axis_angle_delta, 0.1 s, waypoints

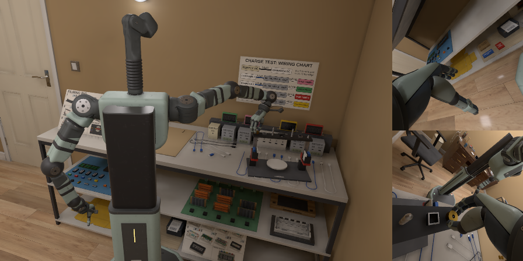R 321 -612 1009, 0 0 -100, -58 81 0, 20, tips 13 23 104, 19 56 105, 5 55 105, -8 36 47. L 168 303 527, 1 -2 -100, -100 0 -1, 81, tips 13 10 103, 18 -89 104, 3 -90 105, -11 -90 102. Base. Camera -1079 -199 1620, 91 -5 -40, -4 -100 3

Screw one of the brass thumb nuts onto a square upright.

right position: 0.0 0.0 0.0; rotation: 0.05 -0.02 1.00 2.1; gripper: 0.5; thumb: 0.0 0.5 -0.1; index: 0.0 -0.3 -0.1; middle: 0.1 -0.2 -0.1; ring: 0.0 0.0 0.0
left position: -0.1 0.0 0.0; rotation: -0.98 -0.22 -0.03 0.1; thumb: 0.0 0.0 0.0
base: 0.0 0.0 -0.1
